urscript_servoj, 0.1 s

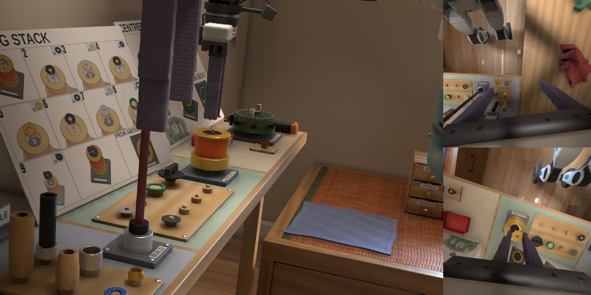R joints 95 63 -98 95 -88 86 -147, 473 -371 134, 0 0 -100, 2 100 0, 29. L joints 112 48 -97 100 106 -97 52, 454 238 265, 0 0 -100, 0 100 0, 128. Torso joints 356. Base. Camera 354 807 380, 8 -96 -26, -99 -11 10
servoj([1.6600, 1.1065, -1.7134, 1.6552, -1.5383, 1.5011, -2.5743]) # right
rq_move(198) # right
servoj([1.9606, 0.8447, -1.6959, 1.7481, 1.8552, -1.6894, 0.9058]) # left
rq_move(0) # left
set_torso([0.356])
set_base([0.000, 0.000, 0.0000])

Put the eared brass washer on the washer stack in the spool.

servoj([1.6400, 1.1190, -1.7202, 1.6500, -1.5464, 1.4857, -2.6516]) # right
rq_move(204) # right
set_base([0.000, 0.000, -0.0003])
